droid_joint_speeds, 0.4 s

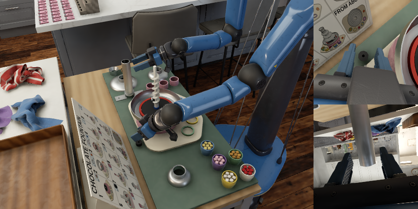R joints -7 -10 108 -33 -31 34, 581 -218 195, 94 -16 -31, 17 99 0, 55. L joints 1 26 59 36 -62 -62, 683 113 85, 42 -51 -75, -77 -64 0, 41. Torso joints 687. Base. Camera 845 814 835, -25 -72 -64, -93 36 -3

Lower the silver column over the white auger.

[0.02, 0.05, -0.07, 0.02, 0.03, -0.02, 0.41, 0.00, 0.00, -0.01, 0.00, 0.00, 0.00, 0.56, 0.000, 0.000, 0.000, 0.000]
